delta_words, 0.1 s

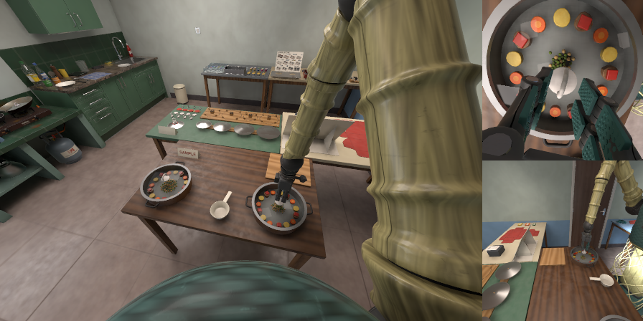R 198 664 450, 0 100 -1, -34 -1 -94, 36. Camera 802, 0 69 72, 100 0 0

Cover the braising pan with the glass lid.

R right 22 up 35 near 3 tipaway 0 open 40
